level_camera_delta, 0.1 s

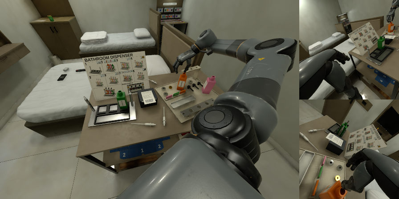R 216 378 607, 0 100 0, -100 0 -4, 41, tips 17 18 124, 26 75 125, 6 75 124, -13 40 67. L -629 261 149, 34 94 6, -15 11 -98, 96, tips 17 13 122, 29 -106 123, 6 -107 125, -18 -107 121. Base. Head -38 48. Camera 565, 0 74 67, 100 0 0

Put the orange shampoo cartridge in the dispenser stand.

R532502515500501499501t500500500i500500500m500500500r500500500 L500500500t500500500 B500500500
